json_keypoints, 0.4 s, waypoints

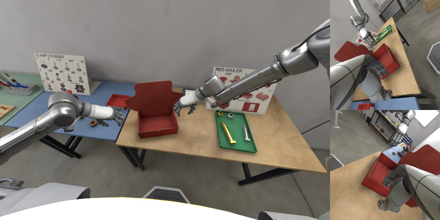R 570 -60 129, 7 1 -100, -14 99 0, 46, tips 14 20 134, 24 83 136, 7 83 136, -11 82 131. L 436 320 153, 16 6 -98, -34 94 0, 45, tips 14 -20 134, 25 -81 135, 7 -82 135, -12 -82 131. Base. Head 6 50. Camera 132 10 671, 64 7 -77, 11 -99 0
{"right": {"points": [560.7, -60.8, 248.2, 574.3, -92.7, 128.6, 564.9, -26.9, 128.4], "thumb": [13.6, 20.2, 133.8], "index": [24.4, 82.7, 135.7], "middle": [6.6, 83.1, 136.0], "ring": [-11.5, 81.6, 131.1]}, "left": {"points": [416.6, 313.0, 271.0, 425.4, 350.4, 152.8, 447.2, 289.1, 152.9], "thumb": [13.6, -20.1, 133.9], "index": [24.9, -81.1, 135.3], "middle": [6.9, -81.6, 135.1], "ring": [-11.7, -82.1, 131.0]}, "base": [0.0, 0.0, 0.000], "head": [0.106, 0.871]}

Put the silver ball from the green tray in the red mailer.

{"right": {"points": [523.2, -95.9, 270.0, 544.0, -128.9, 151.9, 544.7, -63.8, 151.8], "thumb": [13.2, 19.8, 133.8], "index": [24.4, 81.4, 135.3], "middle": [6.6, 81.9, 135.3]}, "left": {"points": [417.2, 312.6, 270.7, 425.8, 350.0, 152.4, 447.7, 288.8, 152.5], "thumb": [13.6, -20.0, 133.7]}, "base": [0.1, 0.0, 0.000], "head": [0.105, 0.871]}
